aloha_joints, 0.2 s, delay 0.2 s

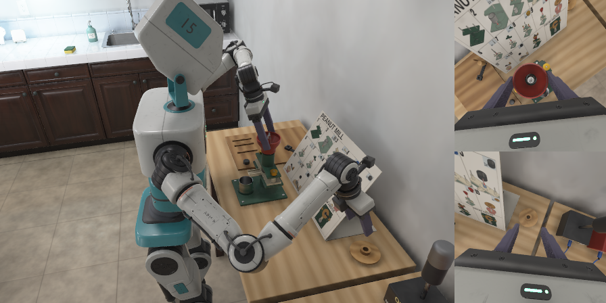R joints 62 51 -33 93 -111 99 6, 573 -334 181, 39 16 -91, 36 -93 0, 60. L joints 115 33 -86 123 -80 86 71, 378 60 232, 30 -12 -95, -37 -93 0, 90. Torso joints 390. Base. Camera 171 -1033 924, 4 83 -56, 100 -7 -3
[2.015, 0.569, -1.495, 2.155, -1.398, 1.510, 1.241, 0.70, 1.084, 0.884, -0.576, 1.622, -1.945, 1.730, 0.099, 0.47, 0.390, 0.000, 0.000, 0.000]

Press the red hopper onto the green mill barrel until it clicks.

[2.011, 0.564, -1.498, 2.154, -1.405, 1.507, 1.243, 0.62, 1.083, 0.884, -0.576, 1.622, -1.945, 1.730, 0.099, 0.47, 0.390, 0.000, 0.000, 0.000]
